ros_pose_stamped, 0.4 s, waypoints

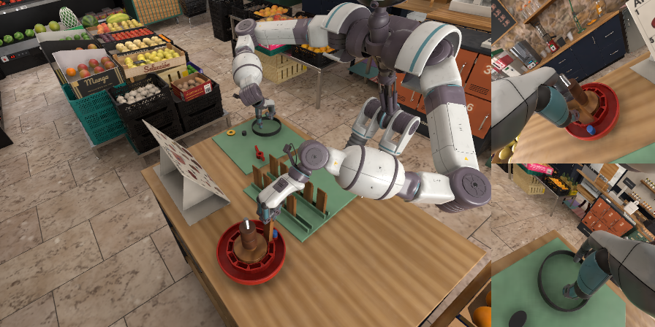R 407 -336 913, -1 0 -100, -97 -26 1, 43, tips 21 14 154, 21 101 155, 8 54 93. L 816 225 1025, 18 -1 -98, -98 -4 -18, 1, tips 21 -42 153, 24 -71 155, 9 -55 79. Base. Camera 1136 698 1806, -36 -64 -68, -82 56 -10
right_pose: {position: {x: 0.4073, y: -0.3358, z: 0.9130}, orientation: {x: 0.793, y: -0.609, z: -0.004, w: 0.006}}
right_gripper: {position: 0.0428}
right_thumb: {thumb_x: 0.0209, thumb_y: 0.0145, thumb_z: 0.1535}
right_index: {index_x: 0.0214, index_y: 0.1010, index_z: 0.1549}
right_middle: {middle_x: 0.0084, middle_y: 0.0544, middle_z: 0.0929}
left_pose: {position: {x: 0.8156, y: 0.2250, z: 1.0251}, orientation: {x: -0.718, y: 0.690, z: -0.071, w: 0.059}}
left_gripper: {position: 0.0005}
left_thumb: {thumb_x: 0.0212, thumb_y: -0.0420, thumb_z: 0.1526}
left_index: {index_x: 0.0244, index_y: -0.0706, index_z: 0.1548}
left_middle: {middle_x: 0.0088, middle_y: -0.0552, middle_z: 0.0788}
base: {forward: 0.0000, left: 0.0000, turn_left: 0.000}

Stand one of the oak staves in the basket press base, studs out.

right_pose: {position: {x: 0.4073, y: -0.3360, z: 0.9133}, orientation: {x: 0.793, y: -0.609, z: -0.003, w: 0.006}}
right_gripper: {position: 0.0429}
right_thumb: {thumb_x: 0.0214, thumb_y: 0.0145, thumb_z: 0.1535}
right_index: {index_x: 0.0215, index_y: 0.1015, index_z: 0.1549}
right_middle: {middle_x: 0.0084, middle_y: 0.0544, middle_z: 0.0930}
left_pose: {position: {x: 0.8210, y: 0.2245, z: 1.0187}, orientation: {x: -0.718, y: 0.689, z: -0.074, w: 0.062}}
left_gripper: {position: 0.0000}
left_thumb: {thumb_x: 0.0242, thumb_y: -0.0550, thumb_z: 0.1486}
left_index: {index_x: 0.0265, index_y: -0.0576, index_z: 0.1504}
left_middle: {middle_x: 0.0088, middle_y: -0.0562, middle_z: 0.0788}
base: {forward: 0.0001, left: 0.0000, turn_left: 0.000}
